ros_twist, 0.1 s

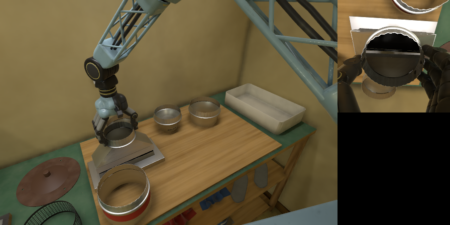R 683 415 206, 0 0 -100, -30 95 0, 117, tips 0 -72 176, 30 62 178, 0 68 179, -30 59 178. Camera 43 321 709, 81 -15 -57, -21 -98 -4

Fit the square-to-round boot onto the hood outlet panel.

twist: {linear: {x: -0.008, y: -0.002, z: -0.023}, angular: {x: -0.01, y: 0.00, z: -0.05}}
gripper: {position: 0.102}
thumb: {thumb_x: 0.000, thumb_y: 0.000, thumb_z: 0.000}
index: {index_x: 0.000, index_y: 0.000, index_z: 0.000}
middle: {middle_x: 0.000, middle_y: 0.000, middle_z: 0.000}
ring: {ring_x: 0.000, ring_y: 0.000, ring_z: 0.000}
